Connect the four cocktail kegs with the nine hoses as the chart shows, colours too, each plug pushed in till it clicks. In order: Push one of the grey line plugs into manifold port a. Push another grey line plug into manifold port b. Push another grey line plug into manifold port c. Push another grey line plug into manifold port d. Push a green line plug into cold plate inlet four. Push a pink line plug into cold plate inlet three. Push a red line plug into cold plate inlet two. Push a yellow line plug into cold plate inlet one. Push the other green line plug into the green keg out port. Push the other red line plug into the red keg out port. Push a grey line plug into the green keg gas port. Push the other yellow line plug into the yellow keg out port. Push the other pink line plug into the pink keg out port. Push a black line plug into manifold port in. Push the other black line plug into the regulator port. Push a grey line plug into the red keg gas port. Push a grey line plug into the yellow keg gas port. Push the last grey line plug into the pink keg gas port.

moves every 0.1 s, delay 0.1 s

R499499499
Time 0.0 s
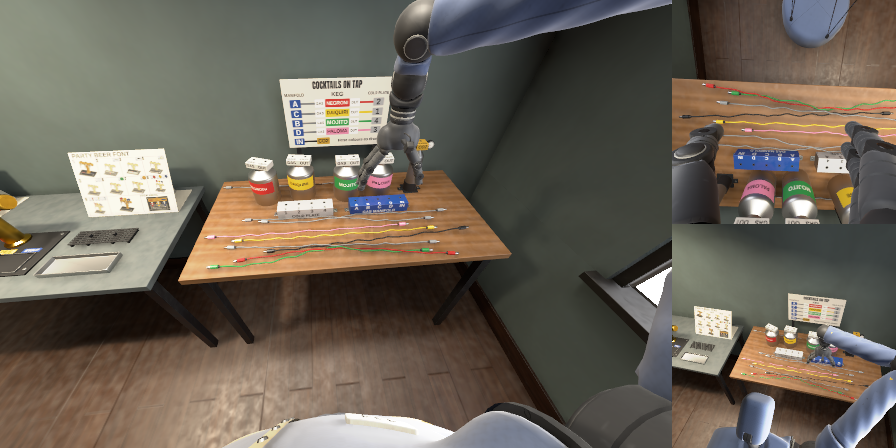C545 R544601397500600500400500491152t500408677i515590678m485590678e630484336

R499497499
R499494499e501497501
R499489498e501492501
R498484498e501488502
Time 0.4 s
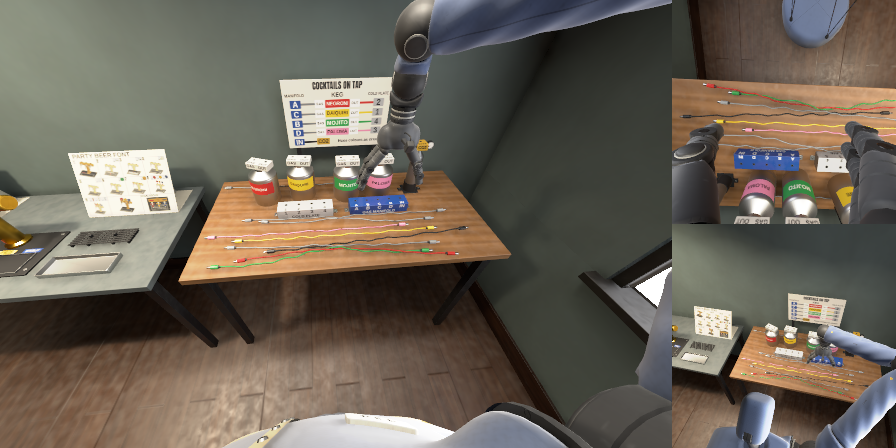C545 R544601397500600500400500491152t500408677i515590678m485590678e630485336

R498480498e501484502
R499476499e501480501
R499473499e501479500
R499473499e501479500
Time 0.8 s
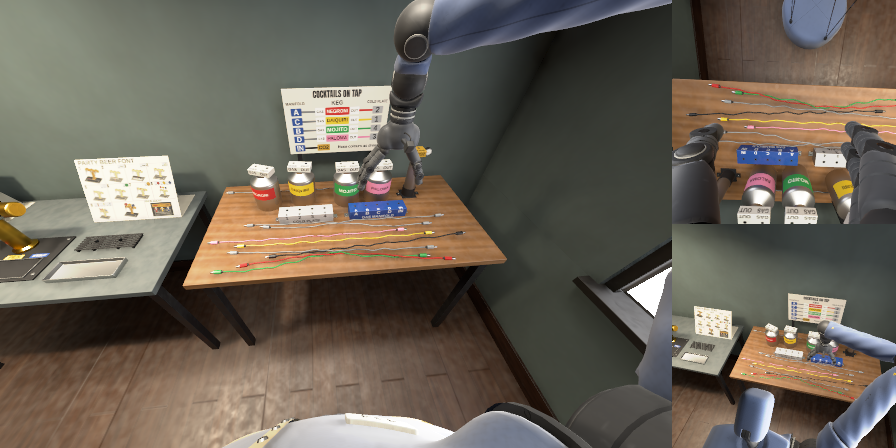C545 R544600397500600500400500491152t500408677i515590678m485590678e630485336

R499474499e501480500
R499476499e501481501
R499478498e501481501
R499478498e500481501
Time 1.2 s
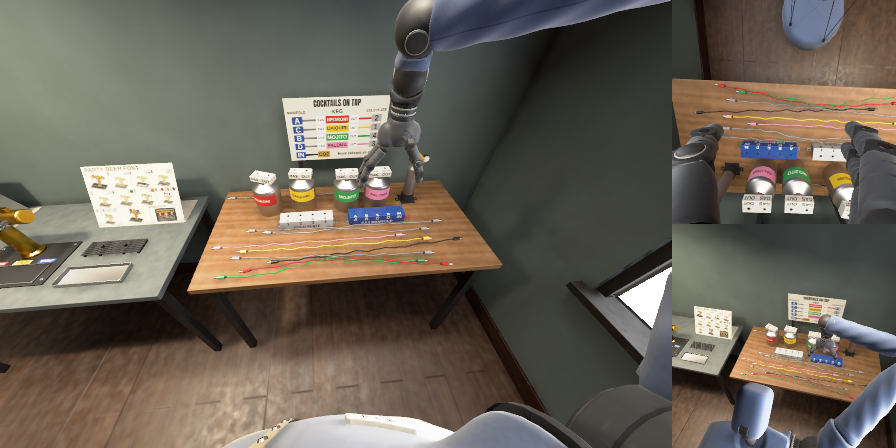C545 R544599397500600500400500491152t500408677i515590678m485590678e630485335

R499479499e500482501
R498479499e501483502
R498478499e501482502
R499477499e501481501
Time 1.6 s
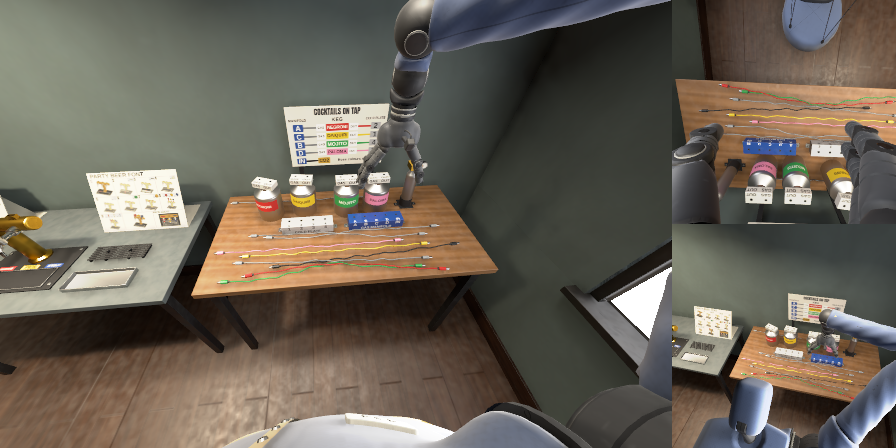C545 R544599397500600500400500491152t500408677i515590678m485590678e630483335

R499478498e501482501
R499478498e501482501
R499479498e501482501
R499479499e501482501
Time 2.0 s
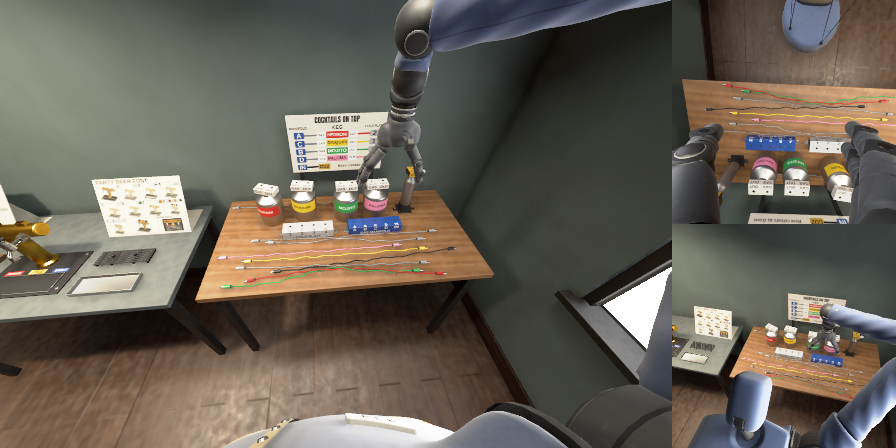C545 R544599397500600500400500491152t500408677i515590678m485590678e630485335

R499478499e501482501
R498478499e501482502
R498478498e501481502
R499477498e501480501
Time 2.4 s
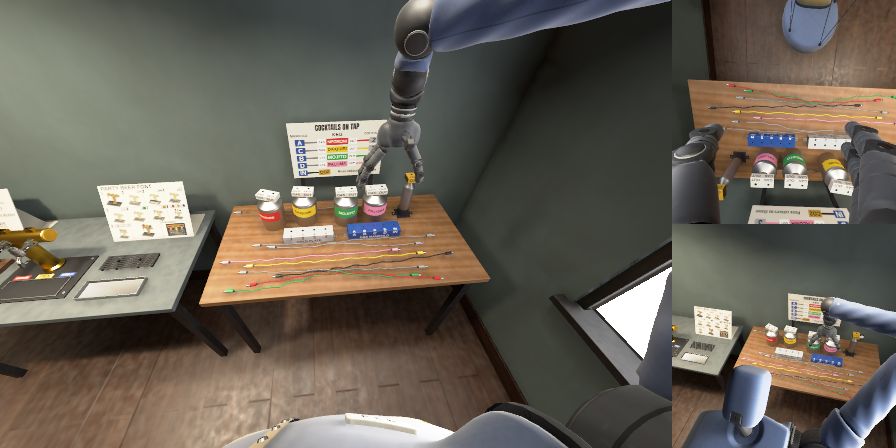C545 R544599397500600500400500491152t500408677i515590678m485590678e630485335

R499477498e501481501
R499477499e501482501
R499478499e501482501
R498481499e501483502
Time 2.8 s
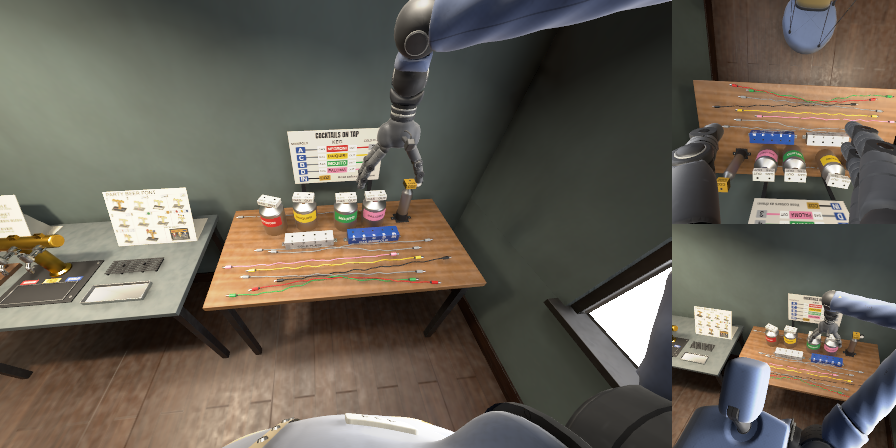C545 R544599397500600500400500491152t500408677i515590678m485590678e630485335

R498485498e501485503
R499490498e501491503
hold
hold
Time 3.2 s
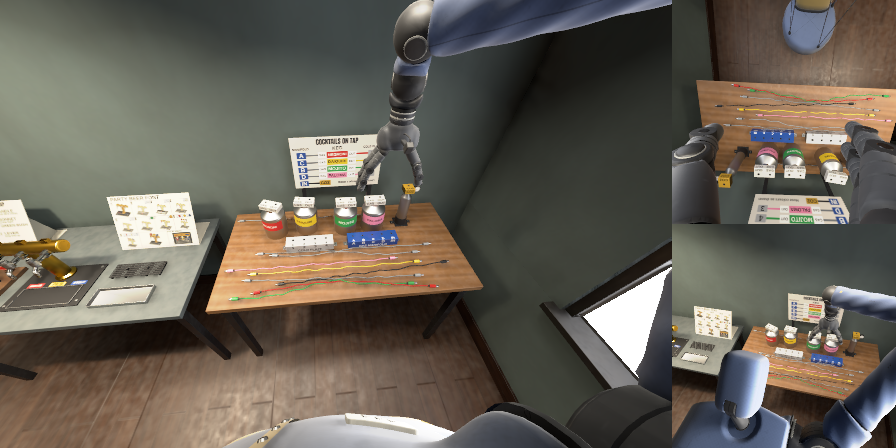C545 R544601397500600500400500491152t500408677i515590678m485590678e630484336

hold
hold
hold
hold
B503504501
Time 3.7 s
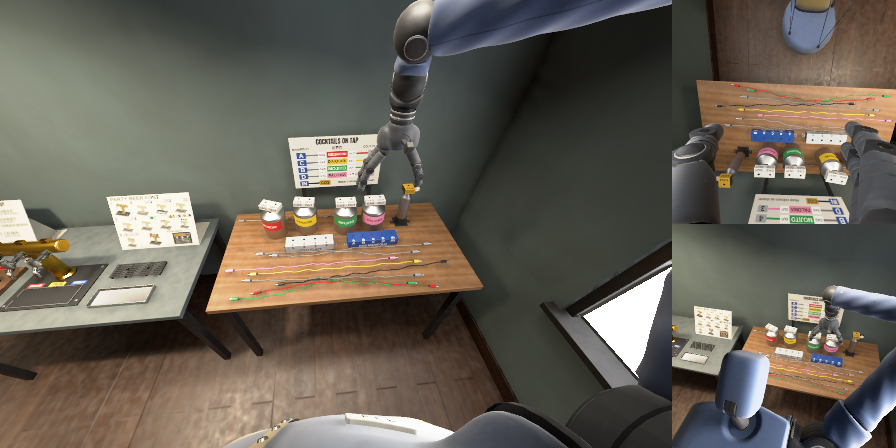C545 R544601397500600500400500491152t500408677i515590678m485590678e630484336

B508511502
B513518502
B519526503
B524534505
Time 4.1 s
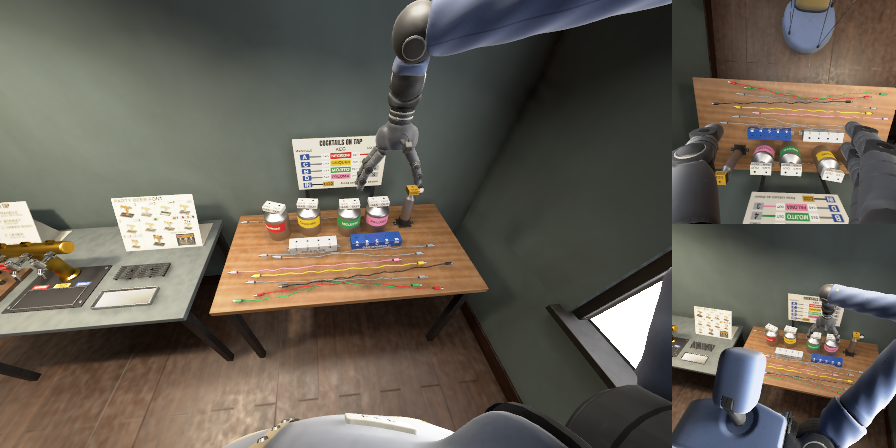C544 R542601398500600500400500491152t500408677i515590678m485590678e629484336

B529540506
R498498498 B533545507
B536549507
B538553507
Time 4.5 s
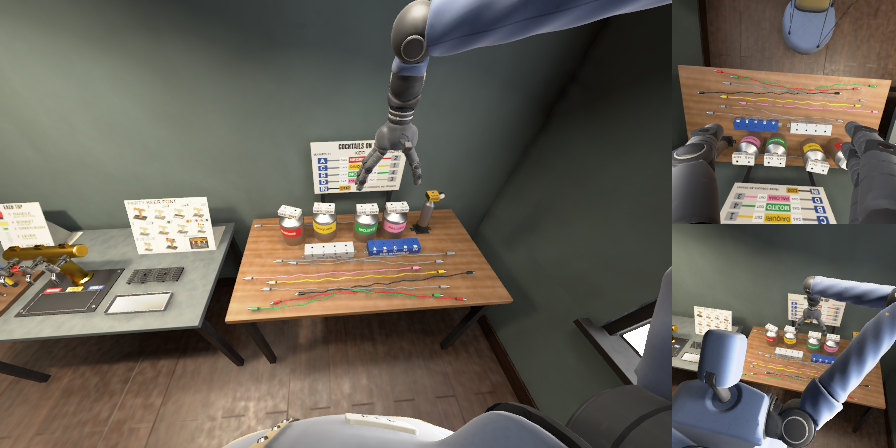C545 R543601397500600500400500491152t500408677i515590678m485590678e632484334

B539555508
B540556509
B540555508
B538553508
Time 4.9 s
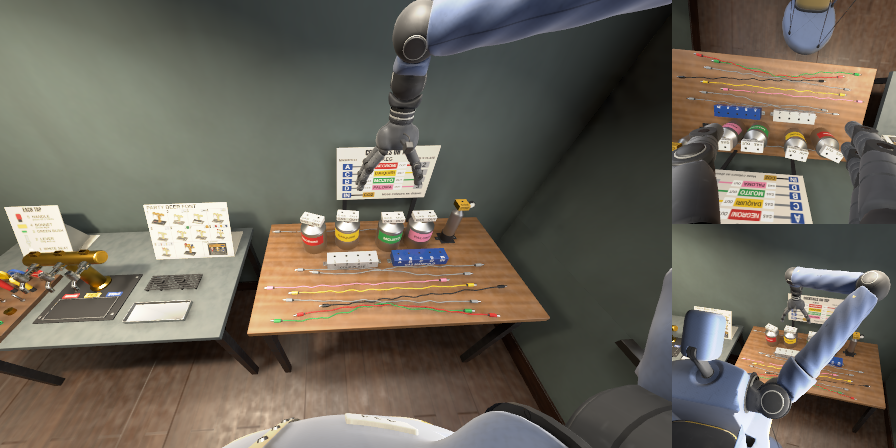C545 R543601397500600500400500491152t500408677i515590678m485590678e633484334

B536550508
B533545507
B529540506
B524533505
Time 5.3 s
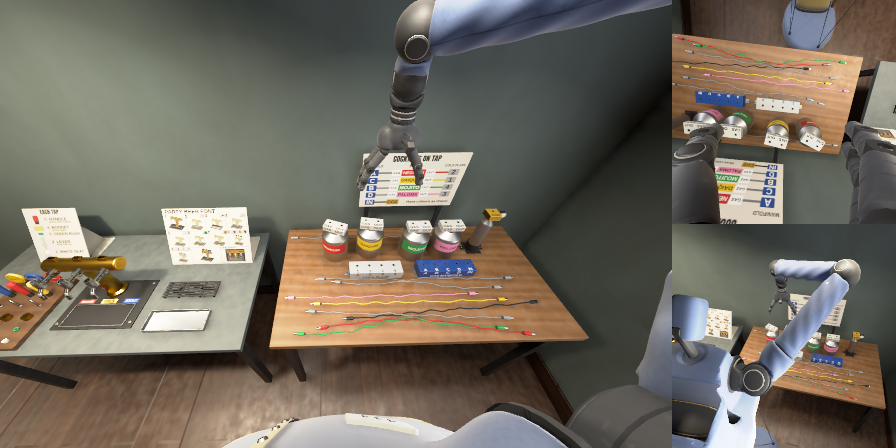C545 R544601397500600500400500491152t500408677i515590678m485590678e634484333

B519526504
B513519503
B508511501
hold
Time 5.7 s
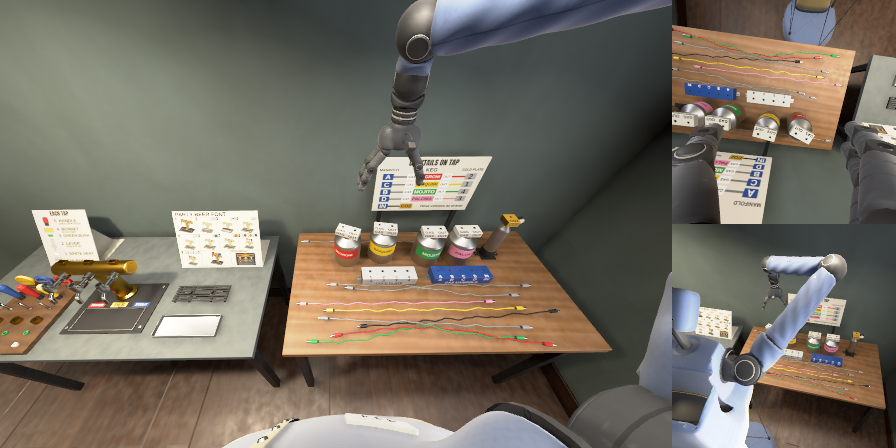C545 R545601396500600500400500491152t500408677i515590678m485590678e632484334

hold
hold
hold
hold
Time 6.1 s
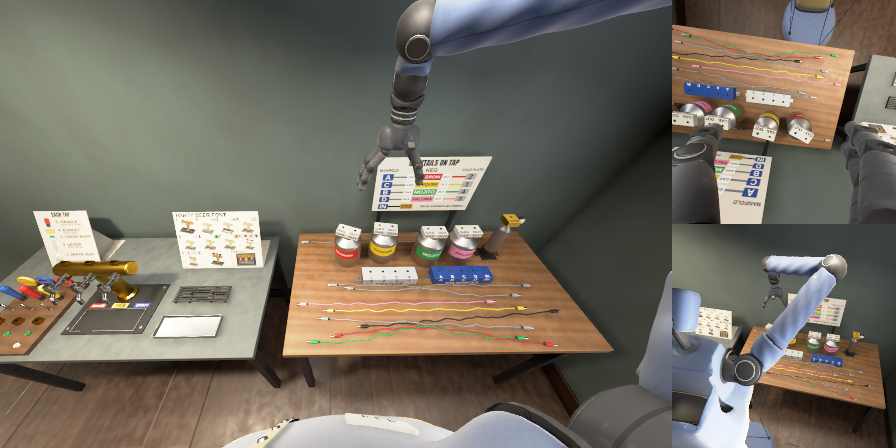C545 R544601397500600500400500491152t500408677i515590678m485590678e630484335

hold
hold
hold
hold
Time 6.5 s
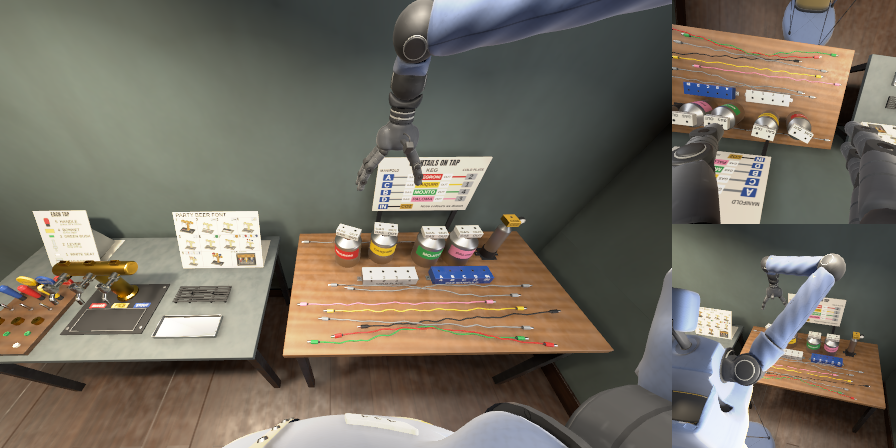C545 R544601397500600500400500491152t500408677i515590678m485590678e630484336

hold
hold
hold
hold
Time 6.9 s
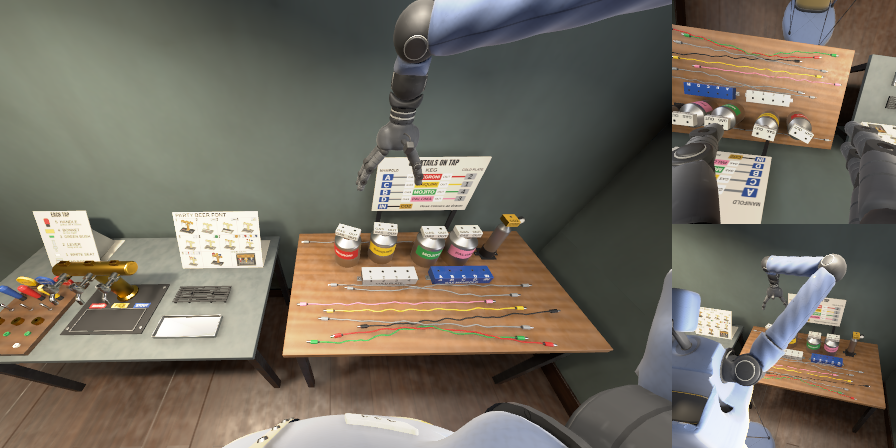C545 R543601397500600500400500491152t500408677i515590678m485590678e630484336

hold
hold
hold
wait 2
R492507504t500507500i500493500m500493500
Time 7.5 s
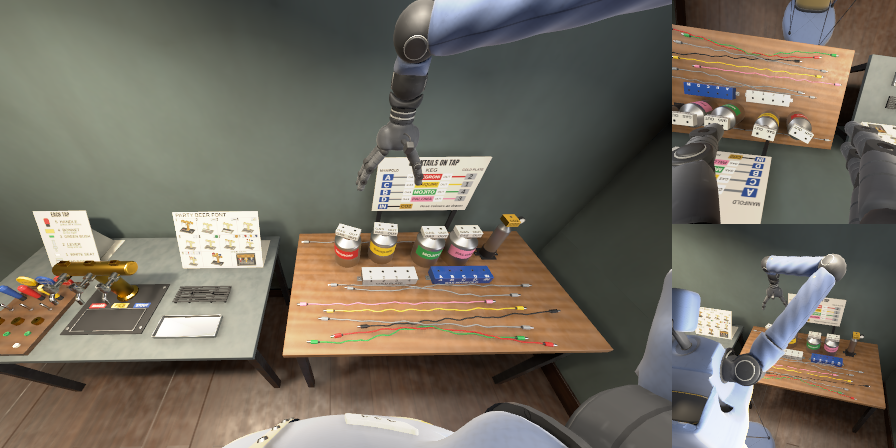C545 R544601397500600500400500491152t500408677i515590678m485590678e630484336

R486516509t500512500i500488500m500488500
R480524515501500500500t500511500i500489500m500489500
R476529519502501500500t500509499i500490499m500490499
R473534521502501500500t500507499i500489499m500489499e474518526
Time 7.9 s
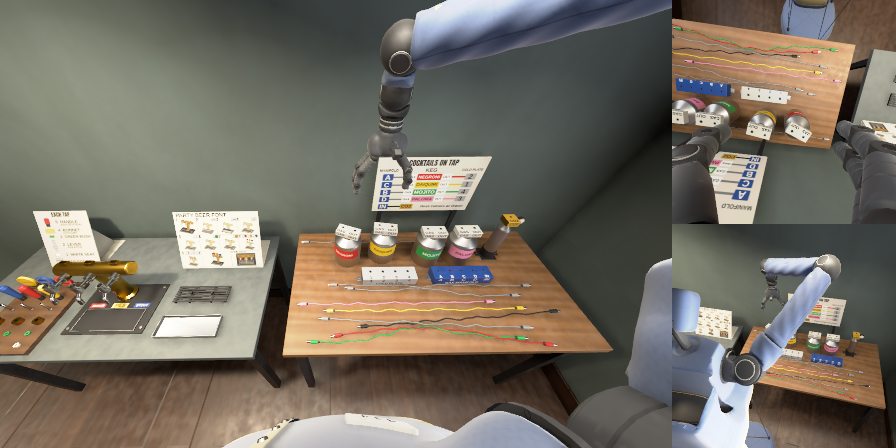C545 R538607401500600500400500491138t500419677i515579679m485579679e625488342

R472536521t500506500i500489500m500489500e472520527
R471537520503500500500t500506500i500488500m500488500e473523527
R471537520t500507500i500487500m500487500e473525526
R471537521503500501500t500508500i500488500m500488500e472527525
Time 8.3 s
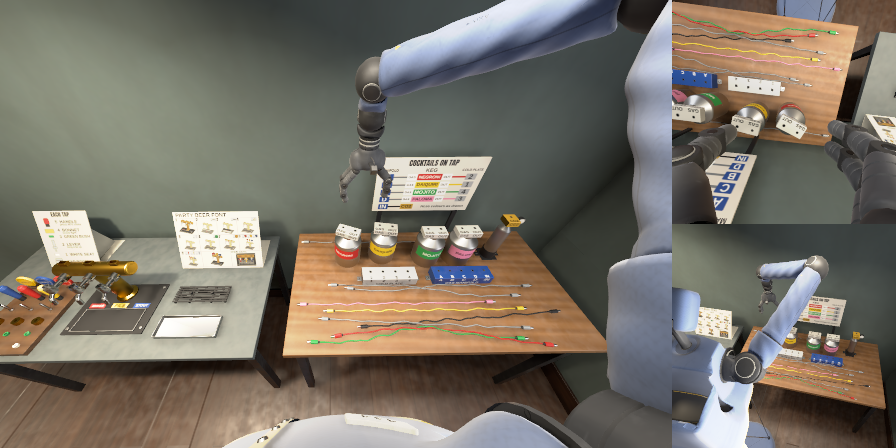C545 R527624411501600501400501492118t500426677i515567678m485567678e612496353

R471537521503501501500t500508500i500488500m500488500e472528523
R470538520503501501500t500508500i500488500m500488500e471529522
R470539519503501501500t500509500i500488496m500488496e470530521
R470538519t500510500i500488491m500488491
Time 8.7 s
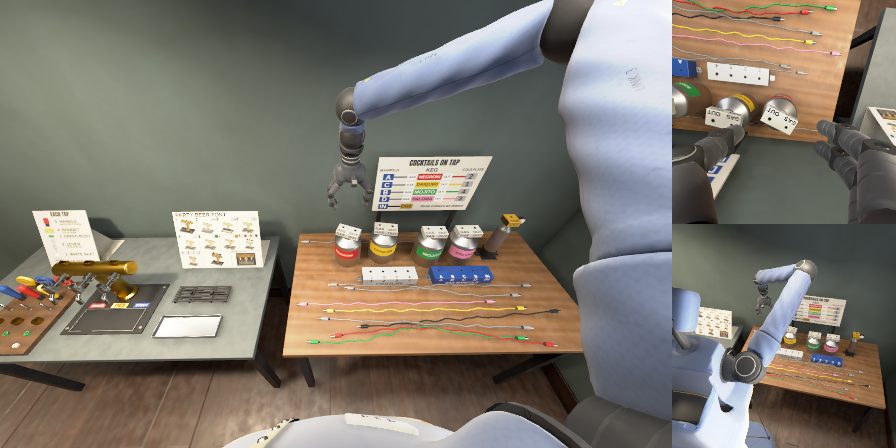C545 R514641420500600504400501493094t500436677i515552678m485552678e598506363

R471538519503500500500t500510500i500487484m500487484
R471538519504500500500t500510500i500488486m500488486
R471538519t500511494i500490490m500490490e468533515
R471538518503501501500t500512489i500490496m500490496e467532513
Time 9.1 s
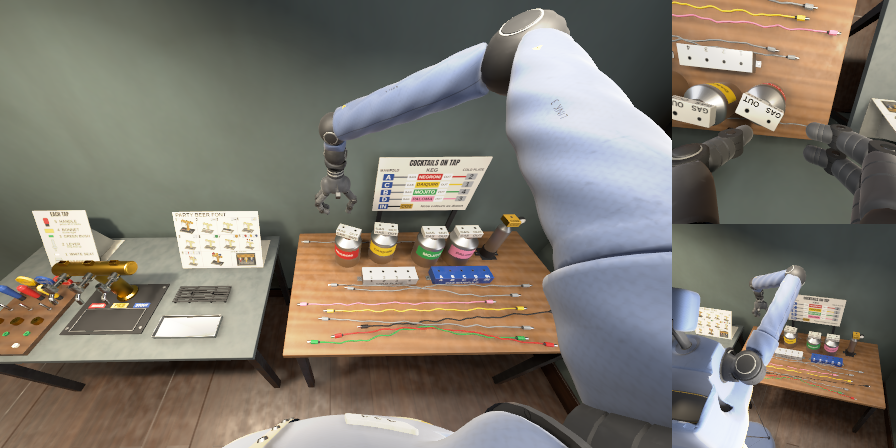C545 R500660430500600507400501494062t500449677i515534662m485534662e584519371

R470539518503501501500t500512485i500494499m500494499
R470539518503501500500t500513487i500495500m500495500
R470539518503500500500t500510492i500497500m500497500
R470538517503500501500t500508496
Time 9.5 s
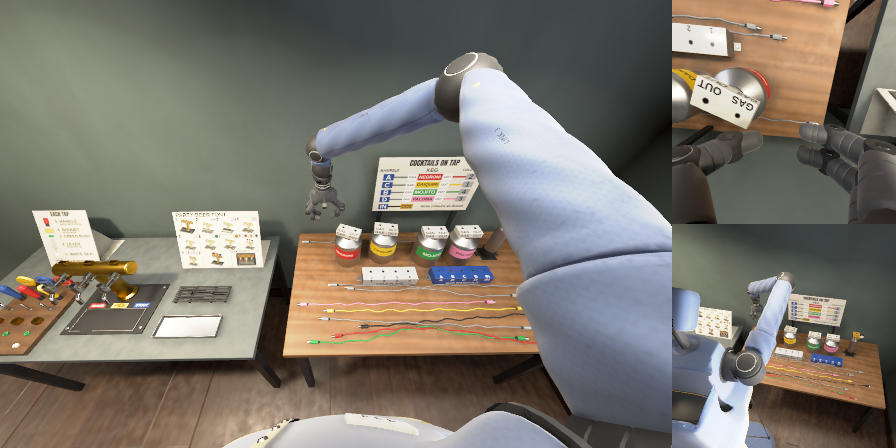C545 R488678438500600509400501495038t500465661i515526660m485526660e568534376

R470539517503501501500t500505499e469549505
R471539516503501500500t500505500e467551503
R472541515t500499500i500499500m500499500
R473542516503500500500t500500499i500497499m500497499
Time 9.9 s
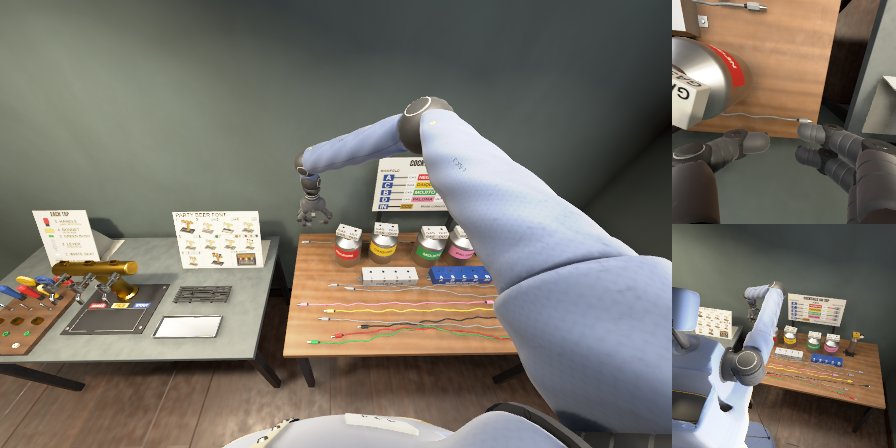C545 R475696446500599511400500496030t500473658i515525660m485525660e554552378

R476542516t500501500i500499500m500499500
R482541514t500506499i500497499m500497499e467551490
R489538513503501500500t500503501i500501501m500501501
R496532511
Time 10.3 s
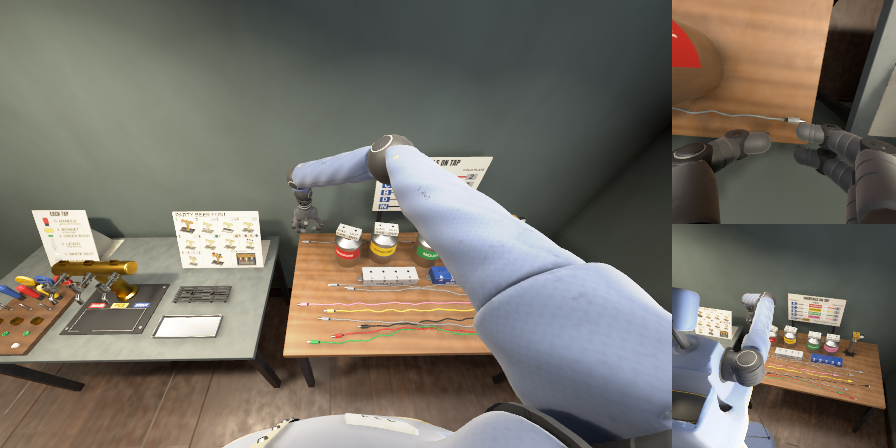C545 R467712452500599512400500496027t500473658i515523659m485523659e538572375

R499523507
R500512503i500501500m500501500e490522494
hold
hold
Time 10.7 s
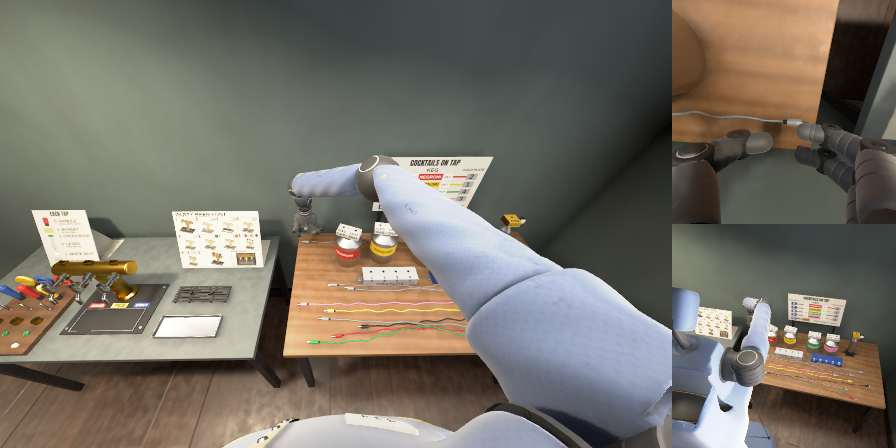C545 R465723455500599513400500496026t500475659i515524660m485524660e531584372

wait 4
R499498498
hold
hold
hold
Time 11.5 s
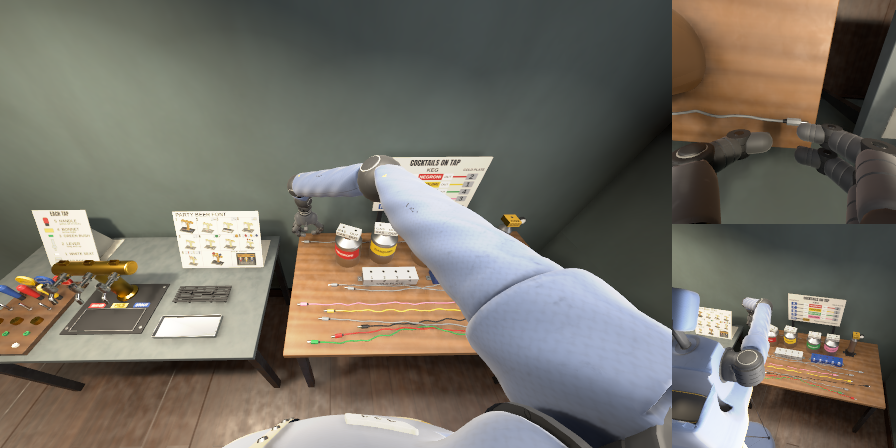C545 R465723455500599514400500497027t500475659i515524660m485524660e532584373

R500509501
R501520504
R501529504e475540483
R501531505e469545479
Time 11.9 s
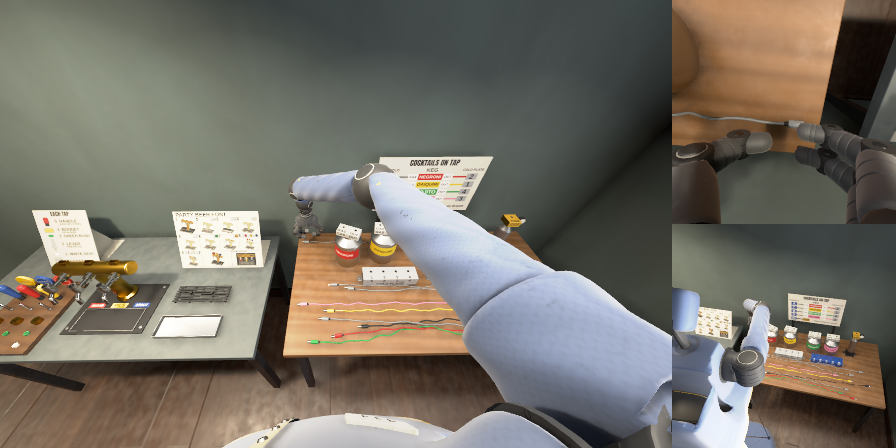C545 R465729457499599514400500497027t500475659i515524660m485524660e529588371

R503531503
R502525501
R501518500
R500513497
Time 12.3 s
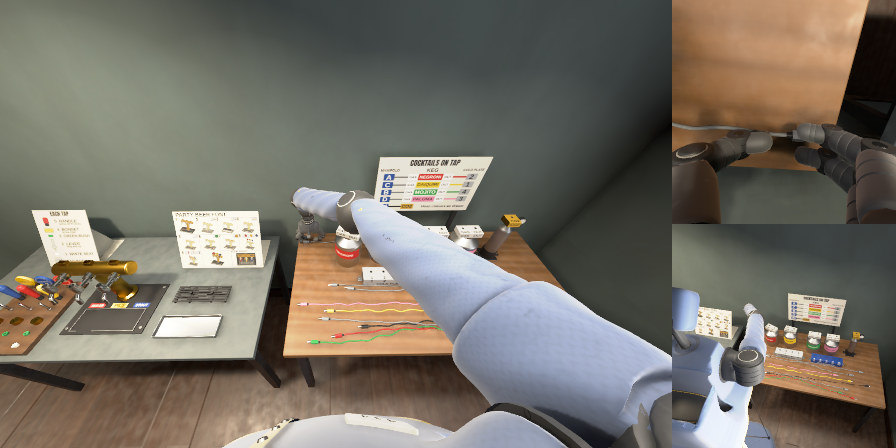C545 R467742459499599513400500497027t500475659i515524660m485524660e518604363

R501506491501501500500e492514491
R502500486e518500506
R505499483e530495513
R505499478e535494515
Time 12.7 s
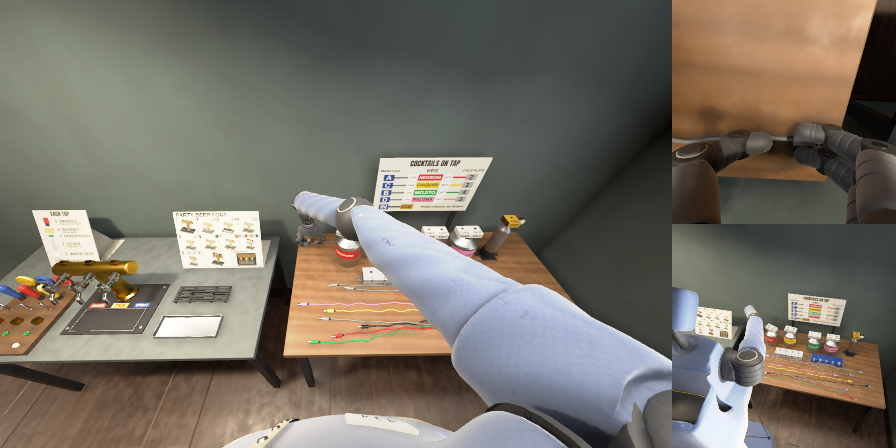C545 R467745457499599514400500498026t500475659i515524660m485524660e518609361

R505499474t500499500m500501501
R505499473
R504499473
R504499474
